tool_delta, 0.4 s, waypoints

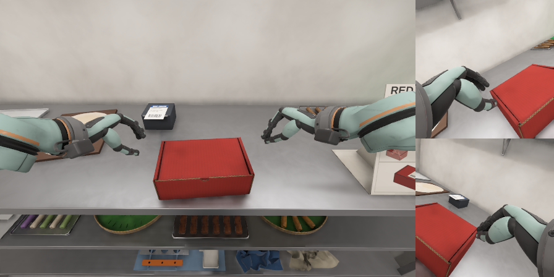R 141 243 319, -49 85 19, -18 -31 93, 0, tips 13 32 104, 18 42 106, 4 44 105. L -159 244 297, 45 85 27, -3 31 -95, 31, tips 13 -17 105, 18 -61 106, 4 -62 105. Base. Head 0 24. Camera 1283, 0 61 79, 100 0 0

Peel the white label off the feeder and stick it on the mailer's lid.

R498502501500500500501t500514495i499491496m500494498 L500498502500500500501t500500500i500500500m500500500 B566500500
